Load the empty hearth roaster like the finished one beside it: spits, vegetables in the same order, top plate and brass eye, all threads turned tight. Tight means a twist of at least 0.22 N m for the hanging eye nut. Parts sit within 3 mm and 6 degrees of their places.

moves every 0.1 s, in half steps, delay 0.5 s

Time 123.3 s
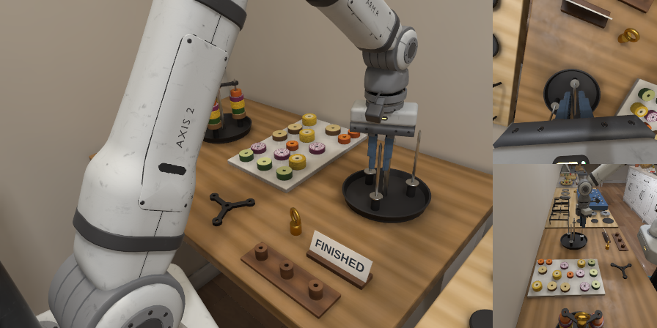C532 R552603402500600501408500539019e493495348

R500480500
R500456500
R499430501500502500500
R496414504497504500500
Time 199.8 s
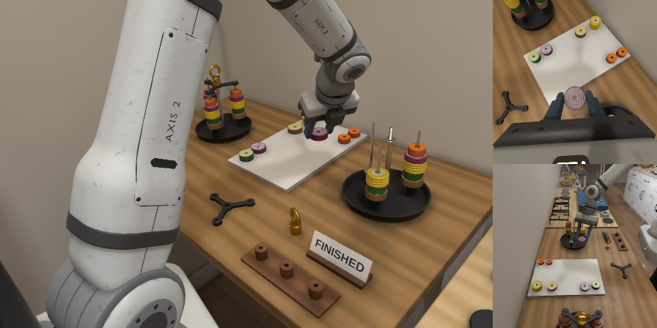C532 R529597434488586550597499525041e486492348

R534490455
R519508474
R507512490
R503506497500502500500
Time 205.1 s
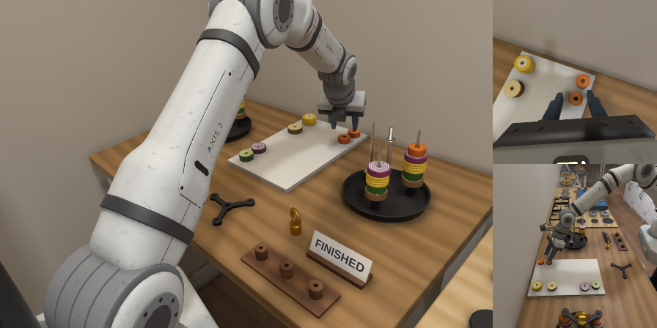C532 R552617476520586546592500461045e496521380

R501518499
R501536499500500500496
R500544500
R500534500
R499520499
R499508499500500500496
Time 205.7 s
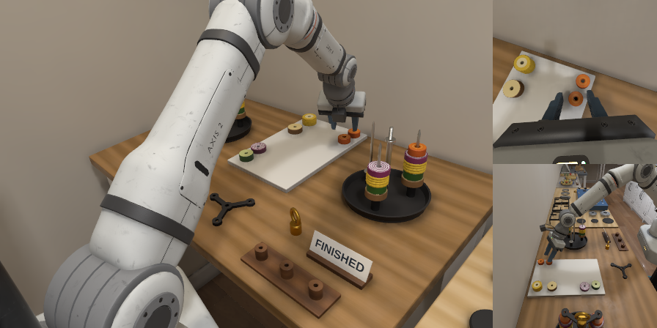C532 R551617476520586547592500461045e496521380

R500502500
R500500500500500500496
hold
R500500500500500500496
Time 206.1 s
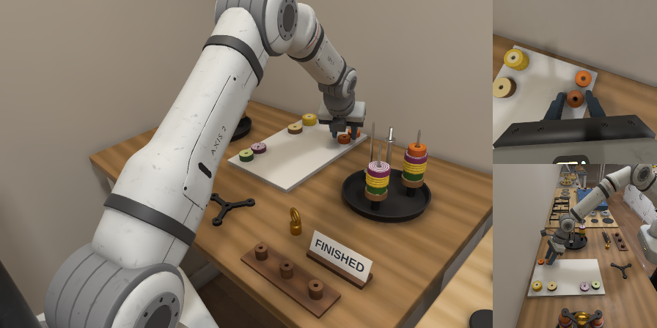C532 R552625476520586547592500461041e498525382

hold
hold
R500480500
R498458496
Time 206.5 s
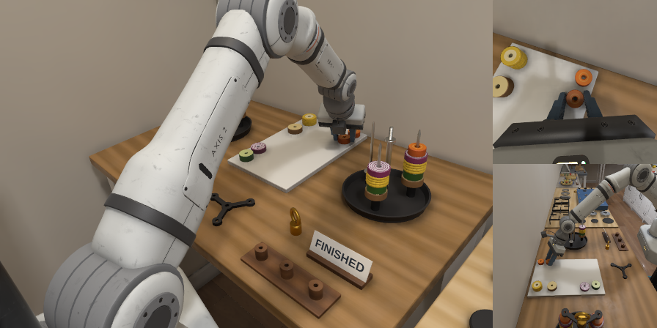C532 R552626476520586547592500461034e498525382

R500432480500498500500
R499420458500494500506
R500410434500488500500
R500408417499480501500
R499408408499476501500
R501412404499474501500
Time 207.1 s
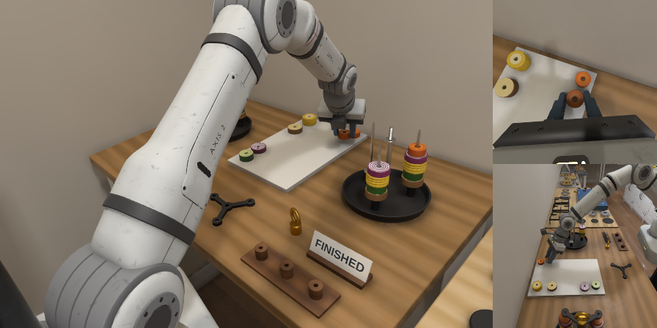C532 R551621475520586547592500461033e497523381

R499418397500472500500
R499426391500472500500
R499438385499472501500
R499450380499472501500
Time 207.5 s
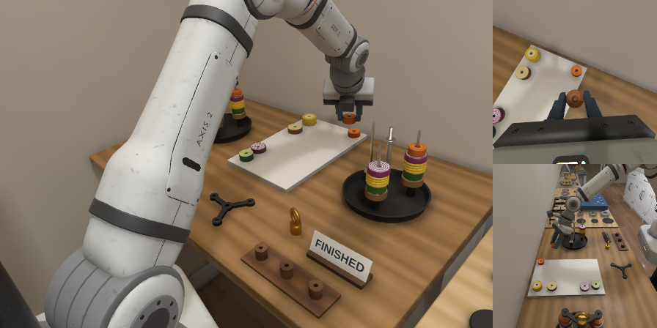C532 R551602461515586548596500471033e495509369

R500464376499472501500
R500478376499474501500
R500498387499482501500
R501514407500488500500
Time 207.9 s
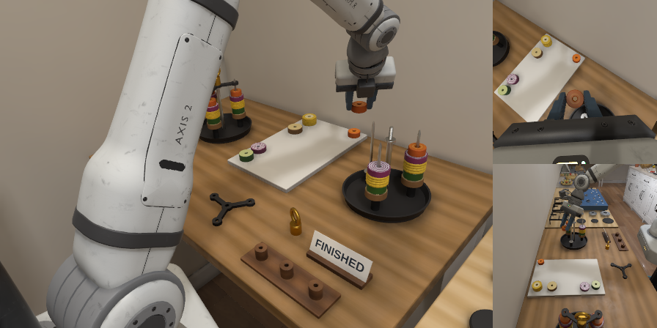C532 R551586440506586551599499489033e491496352

R500524436
R501526465497496500500
R501518487
hold
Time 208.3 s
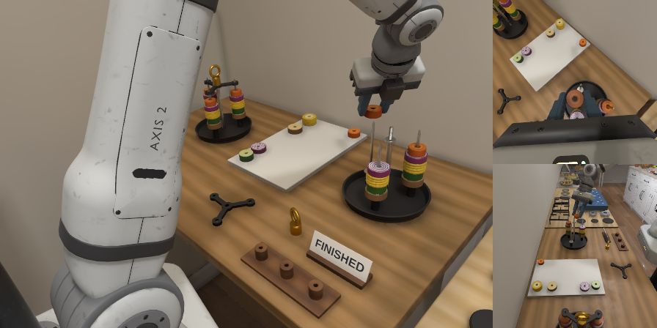C532 R551579415496586551600500508033e486488337

R500500500
hold
hold
hold
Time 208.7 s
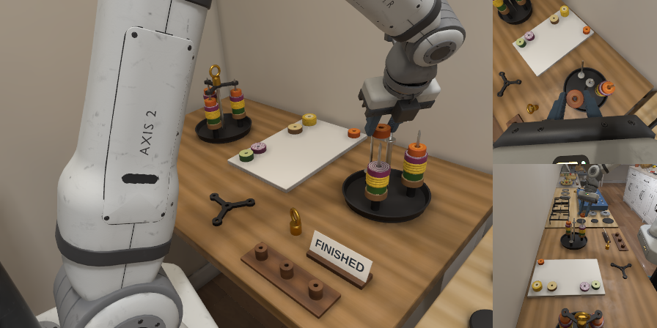C532 R551584403494586550599500512033e486487332

hold
R500512500
R500524500
R500534500
R500536500
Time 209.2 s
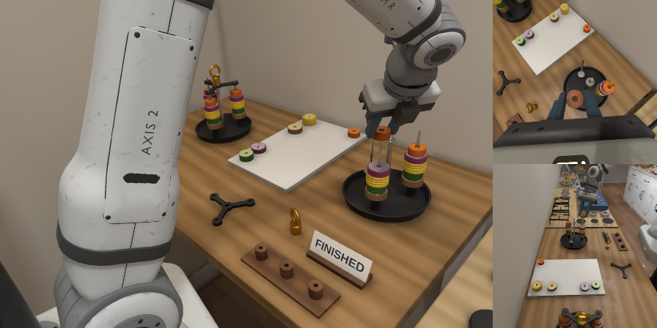C532 R551584403494587550599500512033e486487332

R500544500
R500548500
R500542500
R500532500
R499518499
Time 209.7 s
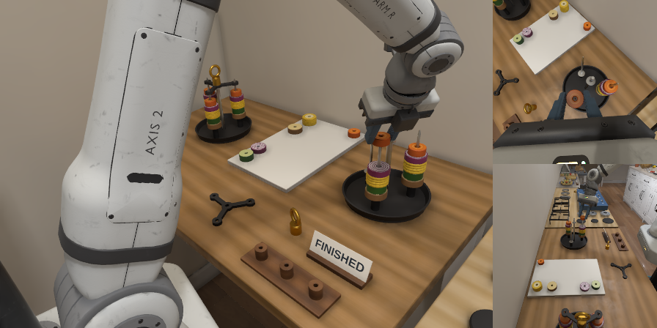C532 R551588404494587550599500512033e488488333

R499510499500500500510
R500504500
hold
hold
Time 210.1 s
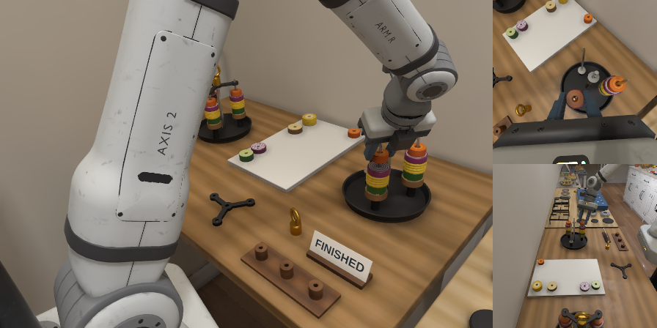C532 R552598404494587550599500512033e493491336

hold
hold
R500482494
R500462492
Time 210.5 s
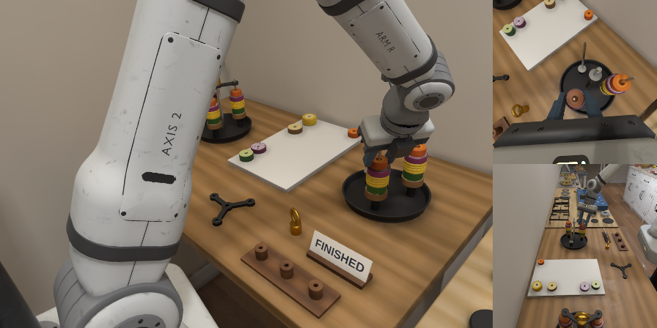C532 R551601404494587550599500512039e493491336

R498438493
R496428502
R488428530500496500500
R477434564500492500511
R469452595500488500500
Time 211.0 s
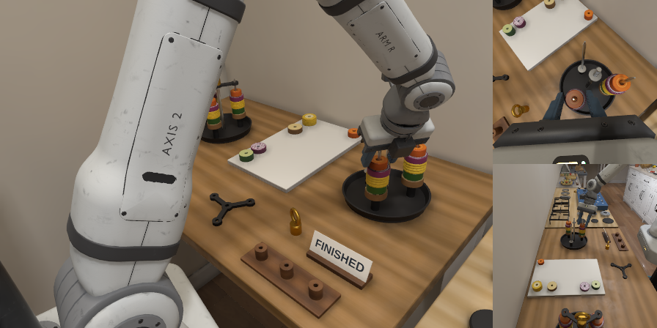C532 R552600403494587550599500512043e493491336

R463472611500484500500
R460500617501480501500
R461524615501478501500
R463546611501478501500
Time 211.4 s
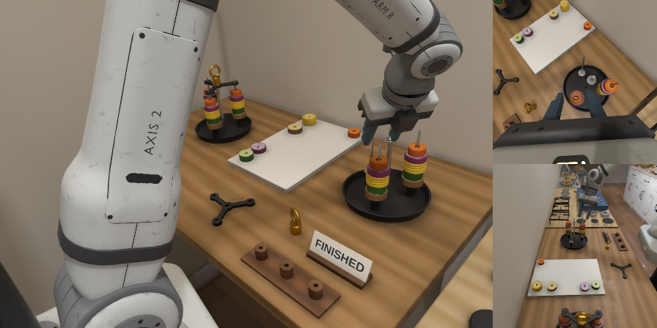C532 R550586404494587550599499513043e487487333

R464556607501480499500
R463560605501482499500
R463560605501482501500
R464558607501480501500
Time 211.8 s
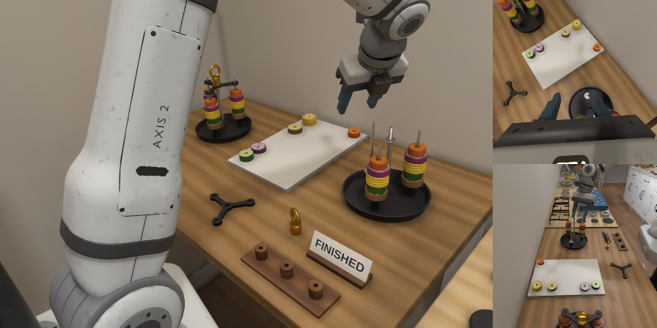C532 R543580426489587548597500524054e487490341

R464556610503480500500
R461552610501480499500
R463550608501482499500
R464550610500484500500
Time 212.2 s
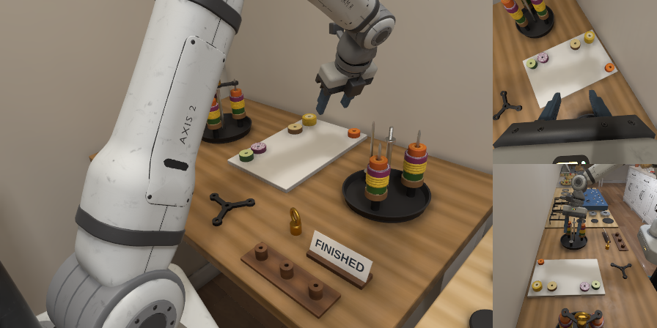C532 R535591451481587546592500539054e493502361

R467548607501486501500
R468544594501490501500
R475540575503494500500
R485536547
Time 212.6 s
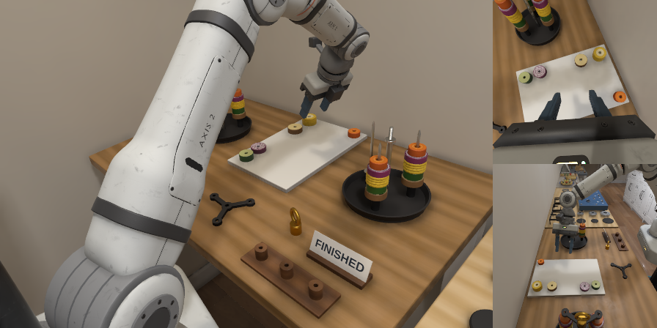C532 R527602473475587543585500552054e495518378

R495532523
R500518506
hold
hold
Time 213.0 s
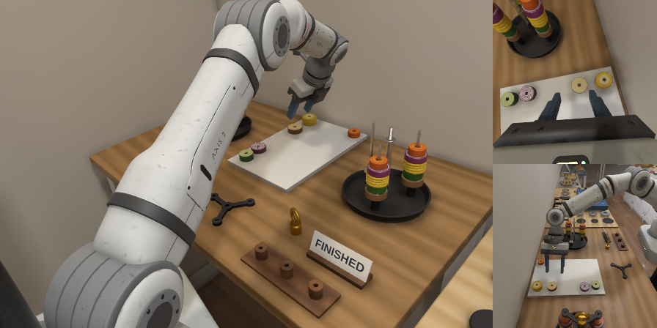C532 R521611492470587540581500559054e495534390

hold
hold
hold
hold
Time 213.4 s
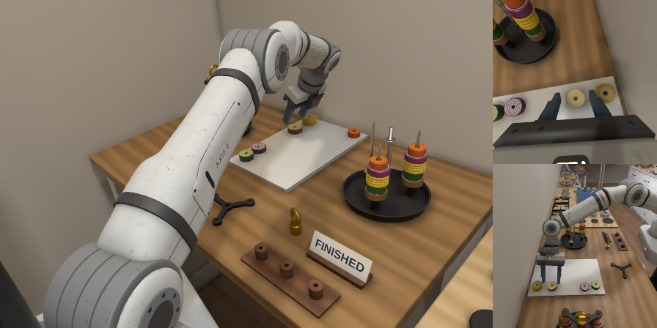C532 R519618498470586541580500560054e495542394

R500518500
R501536499500500500496
R501544499
R500534500
R499520499500500500496
R500508500
